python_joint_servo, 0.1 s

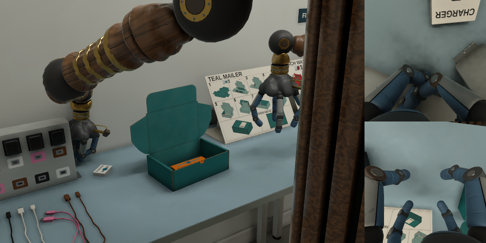R joints 77 64 -102 136 63 -101 9, 455 -289 153, 0 0 -100, 63 77 0, 95, tips 0 -57 178, 58 0 178, -1 57 178, -57 0 179. L joints 30 68 -93 50 67 -76 20, 847 331 4, 2 13 -99, -100 9 -1, 0, tips 0 -36 113, -20 1 135, -3 2 155, -133 0 166. Torso joints 404. Base. Camera -405 577 590, 82 -46 -34, -50 -87 -4
right.servo_j([1.344, 1.122, -1.779, 2.375, 1.106, -1.755, 0.149])
right.gripper.move(0.095)
right.move_thumb(0.000, -0.057, 0.178)
right.move_index(0.058, 0.000, 0.178)
right.move_middle(-0.001, 0.057, 0.178)
right.move_ring(-0.057, 0.000, 0.179)
left.servo_j([0.526, 1.185, -1.620, 0.879, 1.164, -1.320, 0.347])
left.gripper.move(0.000)
left.move_thumb(0.000, -0.036, 0.113)
left.move_index(-0.020, 0.001, 0.135)
left.move_middle(-0.003, 0.002, 0.155)
left.move_ring(-0.133, 0.000, 0.166)
torso.move(0.404)
base.move(0.000, 0.000, 0.000)

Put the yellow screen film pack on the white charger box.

right.servo_j([1.343, 1.122, -1.778, 2.374, 1.106, -1.755, 0.149])
right.move_middle(-0.001, 0.058, 0.178)
right.move_ring(-0.058, 0.000, 0.178)
left.servo_j([0.502, 1.189, -1.634, 0.821, 1.190, -1.307, 0.327])
left.move_thumb(0.000, -0.034, 0.121)
left.move_index(-0.027, 0.000, 0.120)
left.move_middle(0.001, 0.014, 0.142)
left.move_ring(-0.133, 0.000, 0.165)
